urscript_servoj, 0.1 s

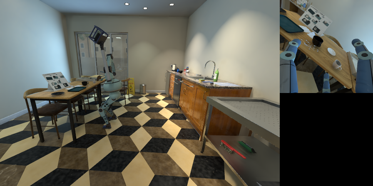R joints 90 47 128 74 93 -90, 187 -300 185, 95 28 -13, 29 -95 5, 142, tips 0 -82 147, 71 41 147, -71 41 147. Torso joints 234. Base. Camera -639 2034 493, 2 -96 -27, -100 -3 2
servoj([1.5672, 0.8122, 2.2258, 1.2909, 1.6275, -1.5712])
rq_move(0)
set_thumb([0.000, -0.082, 0.147])
set_index([0.071, 0.041, 0.147])
set_middle([-0.071, 0.041, 0.147])
set_torso([0.234])
set_base([0.000, 0.000, 0.0000])

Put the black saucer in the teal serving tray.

servoj([1.5708, 0.8152, 2.2209, 1.2874, 1.6301, -1.5686])
set_base([0.024, 0.024, -0.0011])
